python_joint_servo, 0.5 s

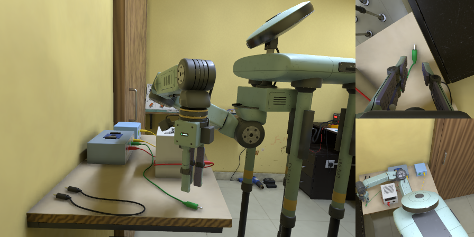R joints 14 113 -76 103 -65 98 136, 567 309 68, 0 0 -100, 68 73 0, 30. Torso joints 592. Base. Camera 747 804 307, -28 -95 -17, -96 27 4
arm.servo_j([0.244, 1.965, -1.330, 1.792, -1.131, 1.706, 2.379])
arm.gripper.move(0.030)
torso.move(0.592)
base.move(0.000, 0.000, 0.000)

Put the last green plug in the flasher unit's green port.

arm.servo_j([0.257, 1.922, -1.384, 1.847, -1.180, 1.643, 2.396])
arm.gripper.move(0.023)
